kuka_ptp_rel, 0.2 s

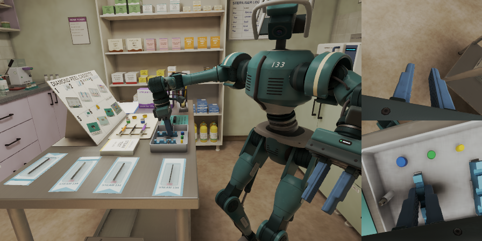R joints 76 42 -73 93 -89 99 -94, 464 -186 26, -16 11 -98, 57 82 0, 11. L joints 24 62 0 107 -120 82 12, 516 436 110, 64 -3 -77, -6 -100 -1, 24. Torso joints 371. Base. Camera 875 575 367, -50 -81 -32, -85 53 -3

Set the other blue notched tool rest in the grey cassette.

R: PTP_REL {A1 0.05, A2 -0.05, A3 -0.05, A4 -0.02, A5 -0.09, A6 0.07, A7 0.00}
R: GRIP(0.0)
